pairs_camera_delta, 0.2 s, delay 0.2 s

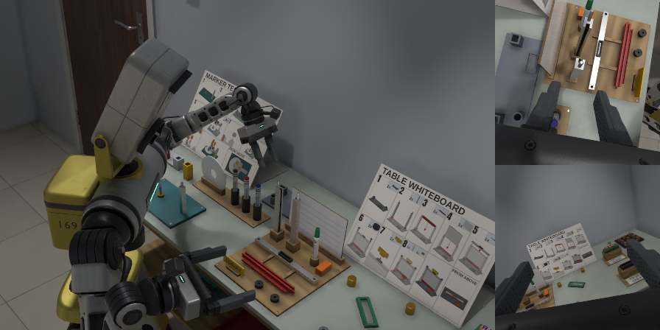R -26 202 1200, 88 -18 44, 46 57 -68, 110. L 61 -13 1923, 32 93 17, -74 36 -57, 41. Base. Camera 1310, 2 -83 -55

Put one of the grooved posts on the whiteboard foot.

R: position x=+0 y=+0 z=+0 | L: position x=+22 y=+62 z=+10 rotation rx=+0.0 ry=+0.3 rz=+0.4 | base forward=+0 left=+0 turn_left=+0.0
